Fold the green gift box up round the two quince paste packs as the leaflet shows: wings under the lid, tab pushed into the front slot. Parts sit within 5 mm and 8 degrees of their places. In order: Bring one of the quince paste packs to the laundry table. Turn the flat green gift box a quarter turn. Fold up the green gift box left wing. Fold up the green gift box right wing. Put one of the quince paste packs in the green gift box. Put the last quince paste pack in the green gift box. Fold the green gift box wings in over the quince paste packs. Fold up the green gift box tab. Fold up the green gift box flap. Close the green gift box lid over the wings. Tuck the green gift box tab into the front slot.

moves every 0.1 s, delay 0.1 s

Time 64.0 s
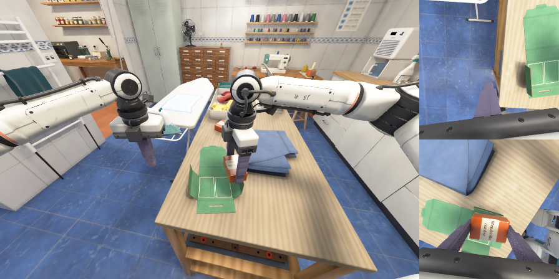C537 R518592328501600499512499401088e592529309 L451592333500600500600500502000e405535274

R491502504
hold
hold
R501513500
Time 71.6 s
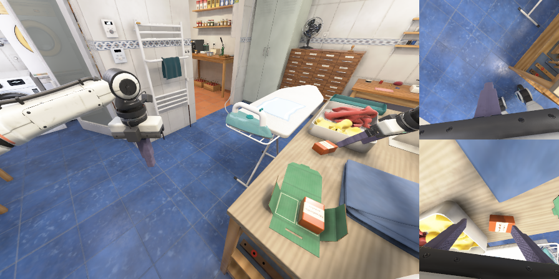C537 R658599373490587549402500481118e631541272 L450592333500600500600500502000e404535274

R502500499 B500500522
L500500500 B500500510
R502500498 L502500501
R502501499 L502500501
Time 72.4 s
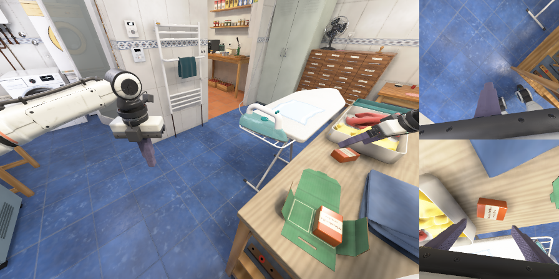C537 R658599372490587549402500481118e631541272 L451592333500600500600500502000e405535274

R500520500
R499519500
R499519499
R500519499
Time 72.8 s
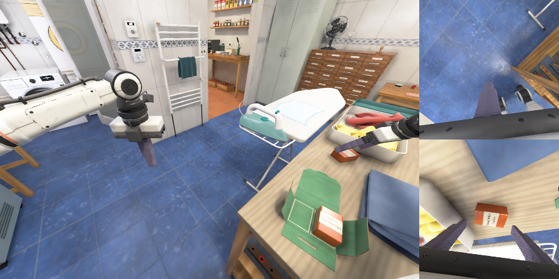C537 R658607372490587549402500481118e631542272 L451592333500600500600500502000e405535274

R500519500
R500518500
R500511499
hold
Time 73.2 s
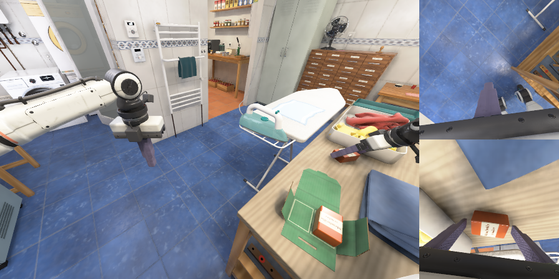C537 R658616371490587549402500481118e630544273 L451592333500600500600500502000e405535274

hold
hold
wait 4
R501500499
hold
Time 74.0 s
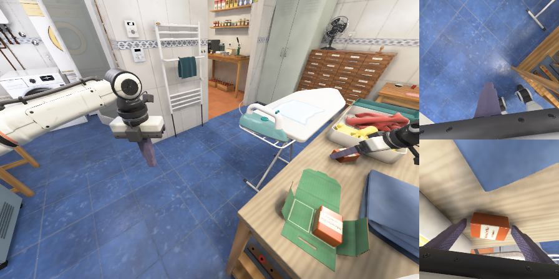C537 R658616371490587549402500481118e630544273 L451592333500600500600500502000e405535274

R500500500
hold
R500500500500499500465
hold
hold
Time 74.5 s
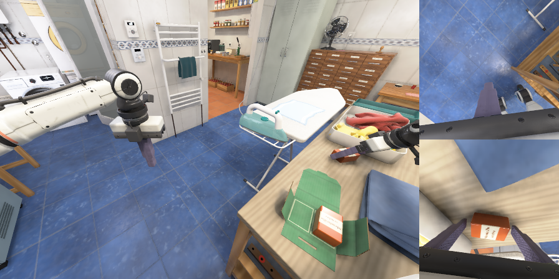C537 R659616371490587549402500480118e630544273 L451592333500600500600500502000e405535274

hold
hold
hold
R500490500
R500473500
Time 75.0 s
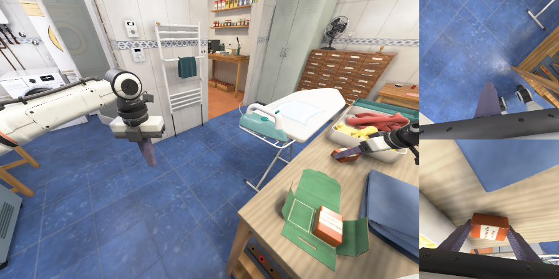C537 R658616371490587549402500480088e630544273 L451592333500600500600500502000e405535274

R495462499500499500500
R486464497500497500500
R471475494500493500500
R454487490500489500500
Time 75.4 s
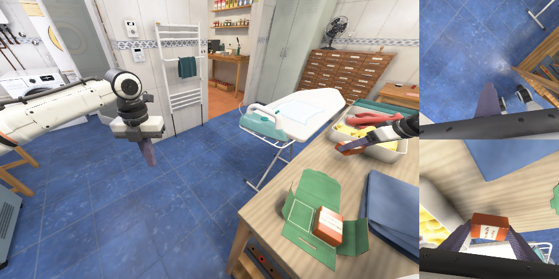C537 R655603371489587548403500478088e632541270 L451592333500600500600500502000e405535274

R443494487500486501500
R440497486500485501500
R440497486500485501500
R440496486500485501500
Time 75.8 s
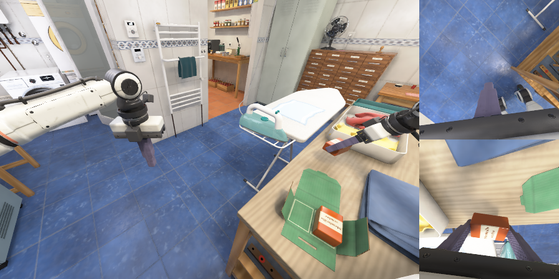C537 R629599364479587545410501457088e635540259 L451592333500600500600500502000e405535274

R440497486500485501500
R439497486500485501500
R439496486499485501500
R440496486499485501500
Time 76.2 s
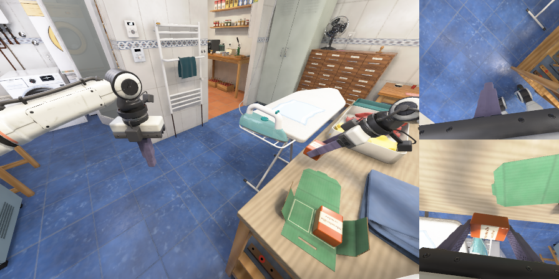C537 R606598359471587541420501440088e636540257 L451592333500600500600500502000e405535274

R440497486500485501500
R440497485500486501500
R441497485500486501500
R441496486500485501500
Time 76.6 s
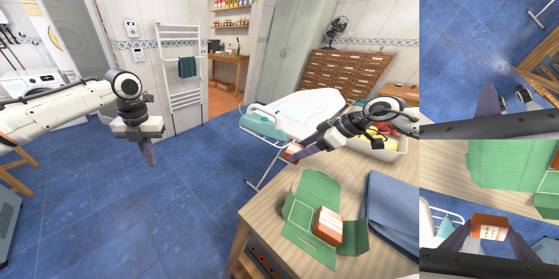C537 R580597352463587533435500424088e635540261 L451592333500600500600500502000e405535274

R441496486500485500500
R441496485500485500500e489499528 Le501500500
R442496485500485501500e487498530
R442495485500486501500e484499532
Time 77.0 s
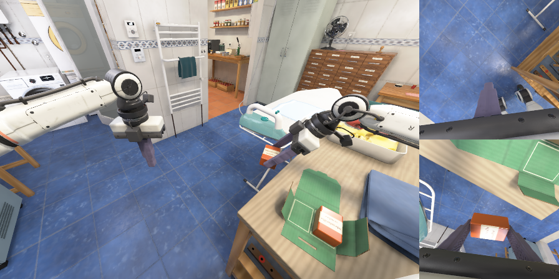C537 R553596346456587523454500411088e630541272 L451592333500600500600500502000e405535274

R442497485500486500500e479500535
R442496485500485500500e475499537
R442496485500485501500e472499537
R442496485500486501500e468499534
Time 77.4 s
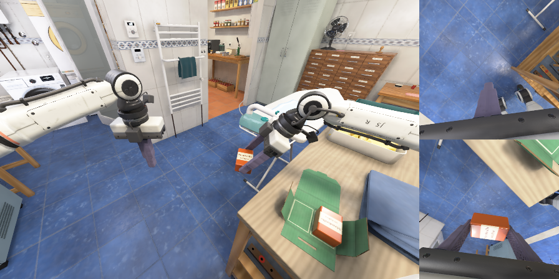C537 R527594339453587512475500403088e621541288 L451592333500600500600500502000e405535274

R442496485500486501500e465498533
R443496486500486501500
R456497489500489501500
R480498494
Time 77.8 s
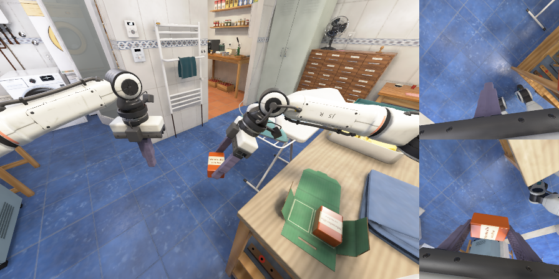C537 R502593332451587501497500400088e604540303 L451592333500600500600500502000e405535274

hold
hold
R500499500500500500500
hold
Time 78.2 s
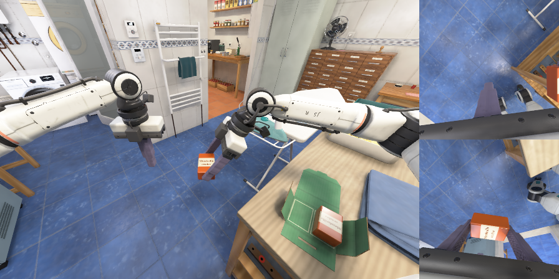C537 R497592331450587499501500400088e601540305 L451592333500600500600500502000e405535274

hold
B500500497
B499500488
B499500476
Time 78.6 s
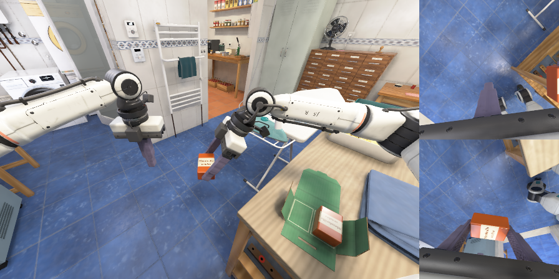C537 R496592331450587499501500400088e601540305 L451592333500600500600500502000e405535275

R502499500 B499500464
L502500500 B498500454
B497500445
B497500437
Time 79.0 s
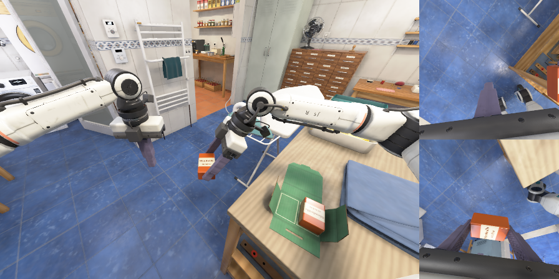C537 R497592331450587499501500400088e601540305 L451592333500600500600500502000e405535274

R501499500 B497500430
R501500500 L500500501 B497500426
B496500425
B496501426
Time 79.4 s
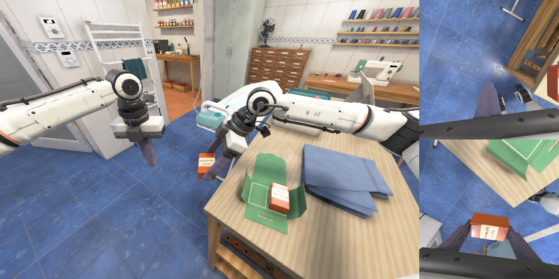C537 R497592331450587499501500400088e601540305 L451592333500600500600500502000e405535274

B497501429
B497500433
L500500500 B497500439
B498500447
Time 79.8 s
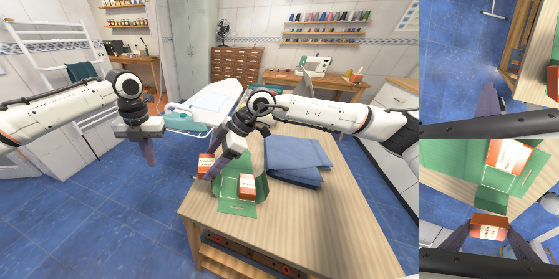C537 R497593331450587499501500400088e601540305 L451592333500600500600500502000e405535275

B498500457
B499500469
R499499500 L499500500 B499500481
B500500492
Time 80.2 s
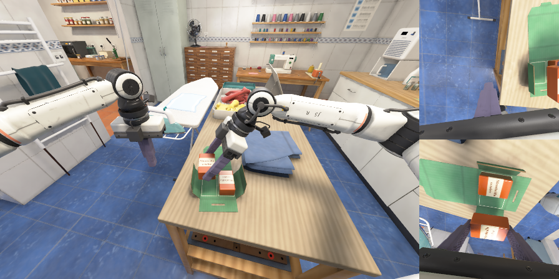C537 R497592331450587499501500400088e601540305 L451592333500600500600500502000e405535275

R498499500 L498500499
hold
hold
hold
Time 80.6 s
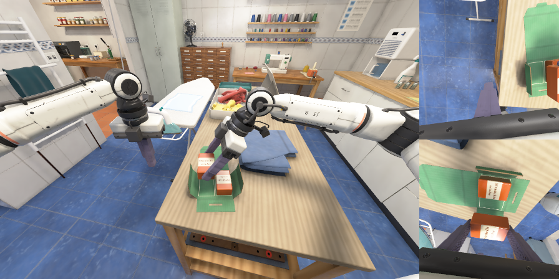C537 R496592331450587499501500400088e601540306 L450592333500600500600500502000e405535274

R500513500
R500527500
R499533500
R500532500
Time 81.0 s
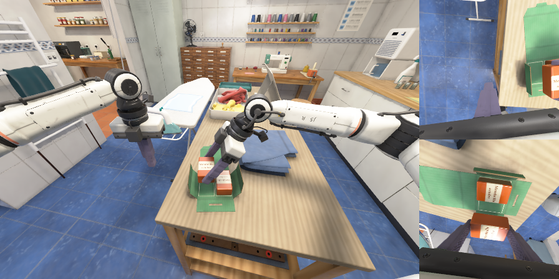C537 R496598331450587499501500400088e600543306 L451592333500600500600500502000e405535274

R500531499
R500529500
R500521500
R500512500
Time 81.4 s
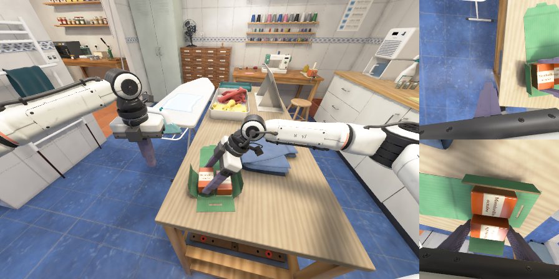C537 R496613331450587499501500400088e600549305 L450592333500600500600500502000e405535274

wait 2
R500501500500500500514 L500500500500500500540
L500500500500500500540
L500500500500500500540
L500500500500500500540
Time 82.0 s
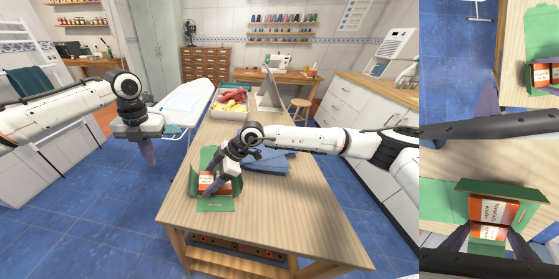C537 R496616331450586499501500400088e600550305 L450592333500600500600500502000e405535274

L500500500500500500540
L500500500500500500540
L500500500500500500525
hold
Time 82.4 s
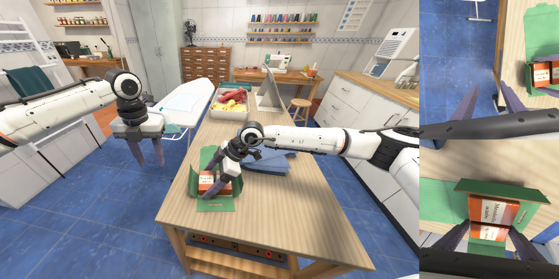C537 R496616331450587499501500400102e600550305 L450592333500600500600500502067e405535274

R500496500 L504500499502500499500
R500479500 L523499494510498494500
R500461500e502480501 L543498488518497489500
R501454500e501478501 L551496484522497486500
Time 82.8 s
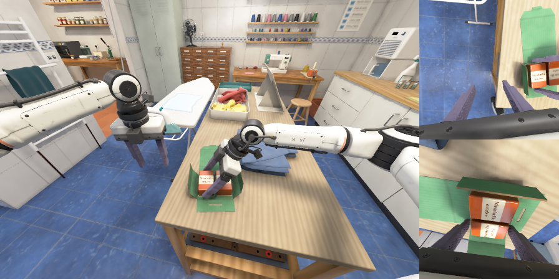C537 R496612331450586499501500400102e600549305 L455592332504600507600496503071e402536272

R506457500499499498500 L553495484522496485500
R522470503498499494500 L553495485522496485500
R540485506497499490500 L550494485520497486500
R554495508495498486500 L531495490512499490500
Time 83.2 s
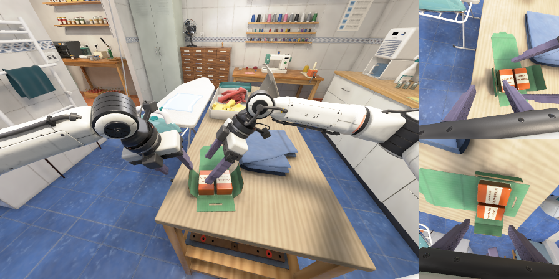C537 R501594332453588498502499400102e602540305 L478590326522589541597474504071e395541268

R561500509495498484500 L511499497504500496500
R564502509495498483500
R561502508495498484500e506492495
R538501505496499490500
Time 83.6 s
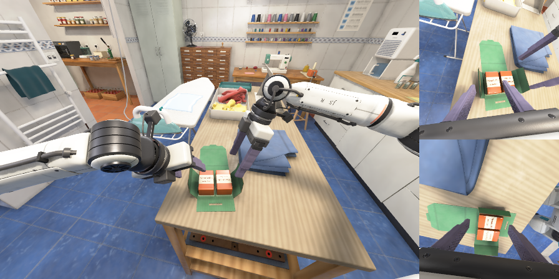C537 R526593335474596491504492400102e607537301 L486588323529581551594466502071e395544268

L499500500
R501502501
hold
R501501500
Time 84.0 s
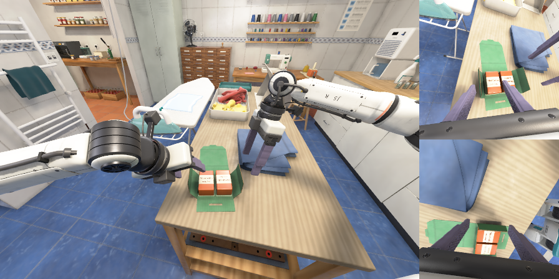C537 R536593337482598487504488401102e607536301 L486589323529581550594466502071e395545268

hold
R500502500500500500460 L500501500
R499504500500500501460 L501503500501500500500
R499506500500500501460 L502505500501500499500
R499506500500500502500 L502506500501500499500
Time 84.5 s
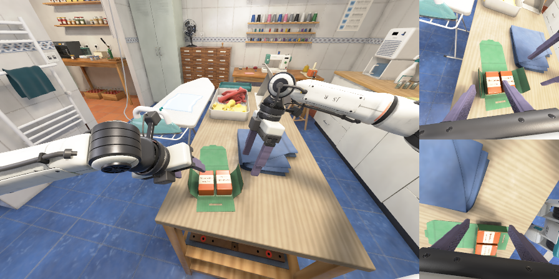C537 R536594337482598487504488401102e608536301 L486589323529581551594466502071e395545268

R499506500500500502460 L501506500501499499500
R499506500501500502460 L501506500501499499500
R499506501501500502460 L501506499
R499506500500500502460 L501505500501500499500
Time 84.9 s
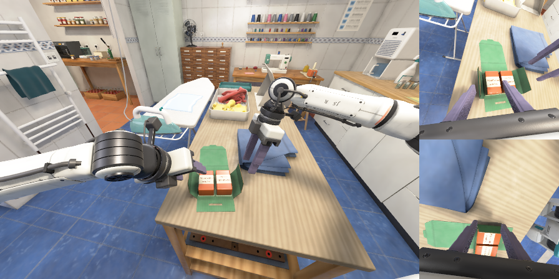C537 R535597337479597488504488401058e609537300 L487592323530580552593464502071e395547267

R499506500500500502464 L501505500502500499500
R499506500500500502500 L501506500
R500506500 L501506500501499499500e499501499
R499506500500500502500 L501505500
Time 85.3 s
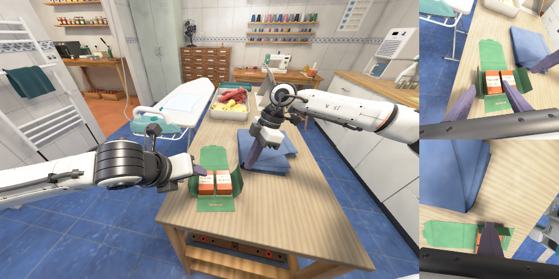C537 R535600337476596488504489401000e610539299 L487594323530579554593463501071e395550267

R488505500 L511504500502499501500
R470504500 L530504500503499503500
R463504500 L537504500503499506500
R470505500 L531506501502499509500
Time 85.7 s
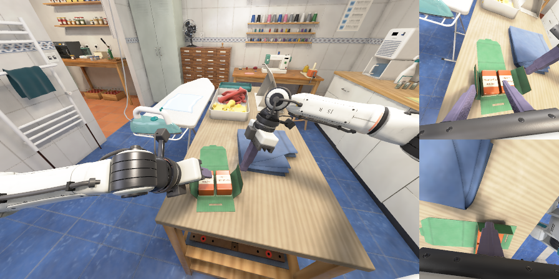C537 R528602337475596488505489401000e607540302 L493597323528577557593464502071e401551271

R480505500500500497500 L522509500501500511500
R487506499500500492500 L514512500500500512500
R492507500500500488500 L508513500500500513500e533490512
R497508500501500486500e472491513 L504513500500500513500
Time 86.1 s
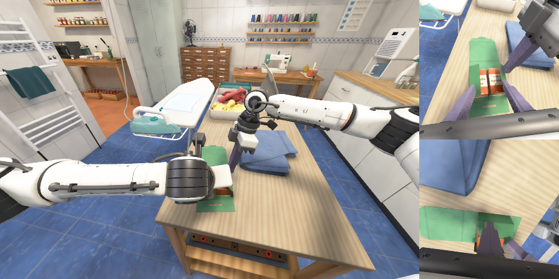C537 R518605337481597487504488401000e597540308 L504601323515580558598480502071e419549280

R500507500501500488500 L502513500499500512500
R500505500500500491500 L500511500499500509500
R501501500500500494500 L500509500500500505500
R500493500 L499509500500501502500
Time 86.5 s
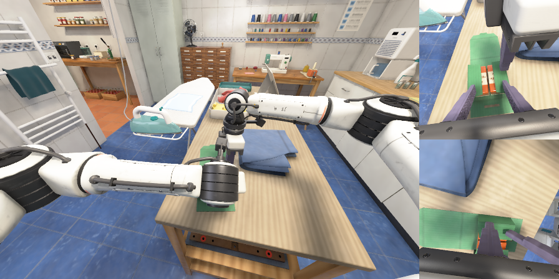C537 R517607336500599488502488401000e585536313 L505605323500582558600499502071e431546284

R497490513503500500500 L500508500
R490497536509500500500
R486504552513500500500
R486506556514500500500
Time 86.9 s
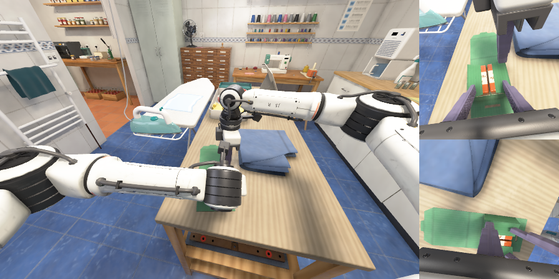C537 R515605347501600497502497400000e579535315 L505606324499581558600500502071e431546284

R486505556514500501500
R485505556515500501500
R485505556515500500500
R486505557515499500500
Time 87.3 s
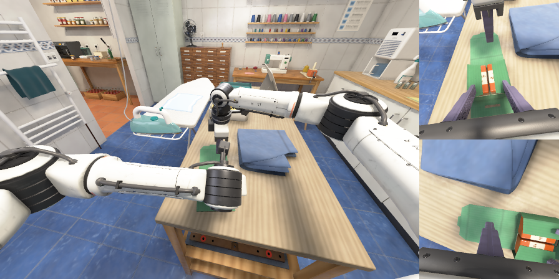C537 R508607371500598518501518402000e568537317 L505606324499581558600500502071e431546284

R489508554513499501500
R494513547
R498517536
R499519523
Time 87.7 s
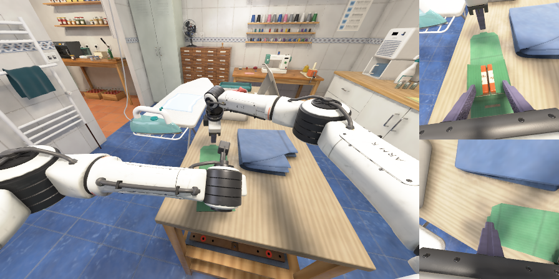C537 R505610391500595530502530405000e557540317 L505606324499581558600500502071e431546284

R501518512
R501516505
R500512502
R499506501
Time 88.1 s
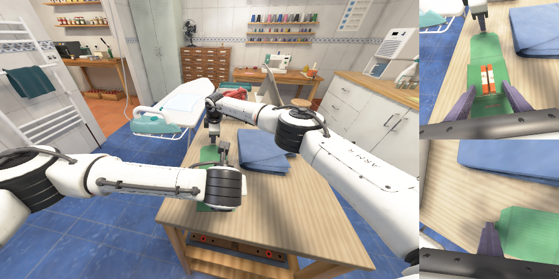C537 R505617397500595531502531405000e550545316 L505606324499581558600500502071e431546284

hold
hold
R500502497
R500501494500501500500
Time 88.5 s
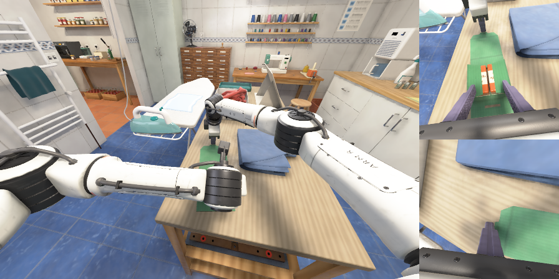C537 R505618397500595531502531405000e550546316 L505606324499581559600500502071e431546284

R500499495
R500497497
R500495496 L500506500499500500500
R500495495
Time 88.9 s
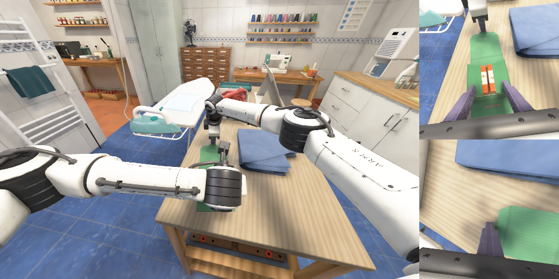C537 R505617395500595532501532405000e553544317 L505606324499581558600500502071e431546284

R500497494
R500500491
R500502490
R500504489
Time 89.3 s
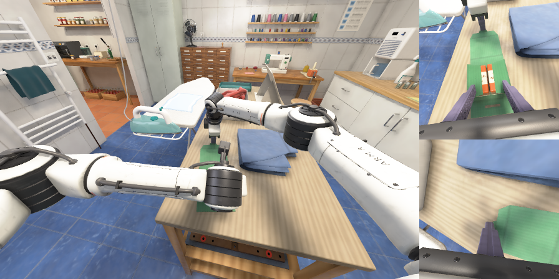C537 R505615394500594533501533406000e555543317 L505606323499581558600500502071e431546284

R500505491
R500505495
R500505497
hold
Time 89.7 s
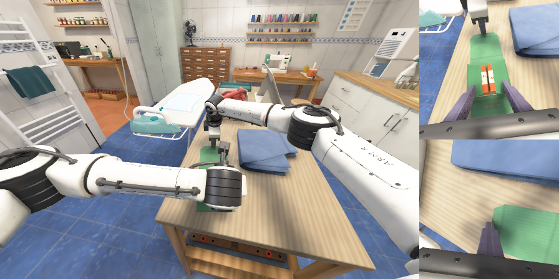C537 R505617391500595532501532405000e557544317 L505606323499581558600500502071e431546284

R503497501
R509491503
R519493508
R525501511
